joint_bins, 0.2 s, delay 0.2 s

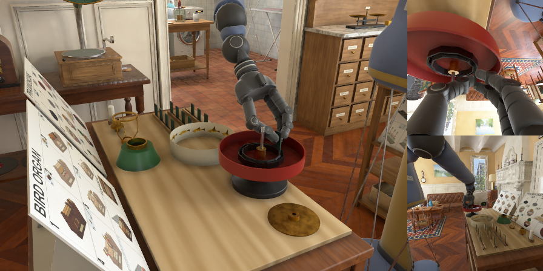R joints 91 41 -107 115 -33 15 -19, 641 57 137, -13 71 -69, -99 -13 6, 0, tips 0 -11 176, 15 9 178, -15 9 178. Torso joints 740. Camera 1069 731 493, -30 -86 -42, -94 33 0

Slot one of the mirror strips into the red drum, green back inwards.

124 130 129 135 133 109 143 0 128 128 128 128 128 128 128 128 128 131
